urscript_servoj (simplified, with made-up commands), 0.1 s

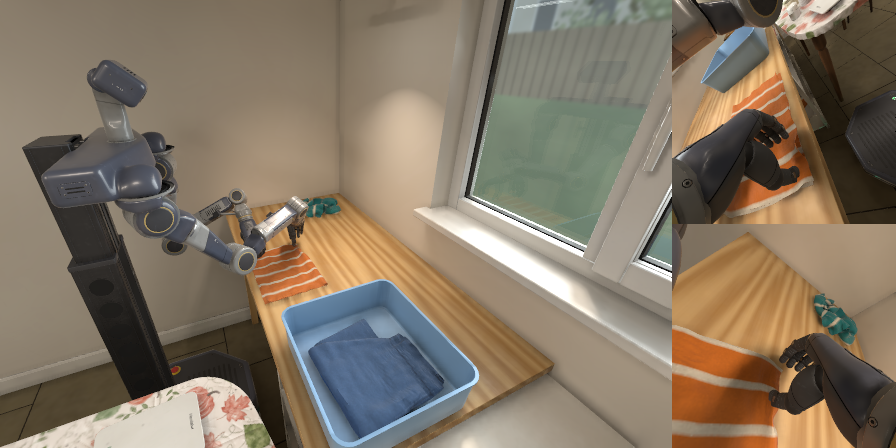R joints -21 45 -11 55 36 -74 -50, 526 125 848, 0 1 -100, 19 98 1, 46, tips 15 16 124, 21 77 125, 4 77 125, -13 78 122, -28 80 109. L joints -8 1 9 113 38 -104 -70, 337 100 843, 0 0 -100, -16 99 0, 47, tips 15 -16 124, 21 -77 125, 4 -78 125, -13 -78 122, -28 -80 109. Torso joints 592. Base. Camera 208 -1024 1542, 37 81 -46, 91 -42 0
right: servoj([-0.3728, 0.7826, -0.1912, 0.9668, 0.6255, -1.2997, -0.8732])
right: rq_move(133)
right: set_thumb([0.015, 0.016, 0.124])
right: set_index([0.021, 0.077, 0.125])
right: set_middle([0.004, 0.077, 0.125])
right: set_ring([-0.013, 0.078, 0.122])
right: set_little([-0.028, 0.080, 0.109])
left: servoj([-0.1412, 0.0179, 0.1622, 1.9637, 0.6633, -1.8161, -1.2148])
left: rq_move(131)
left: set_thumb([0.015, -0.016, 0.124])
left: set_index([0.021, -0.077, 0.125])
left: set_middle([0.004, -0.078, 0.125])
left: set_ring([-0.013, -0.078, 0.122])
left: set_little([-0.028, -0.080, 0.109])
set_torso([0.592])
set_base([0.000, 0.000, 0.0000])

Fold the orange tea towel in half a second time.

right: servoj([-0.3723, 0.7867, -0.1917, 0.9508, 0.6355, -1.2996, -0.8962])
right: rq_move(132)
right: set_index([0.021, 0.078, 0.125])
right: set_middle([0.004, 0.078, 0.125])
left: servoj([-0.1374, 0.0124, 0.1656, 1.9667, 0.6623, -1.8088, -1.2075])
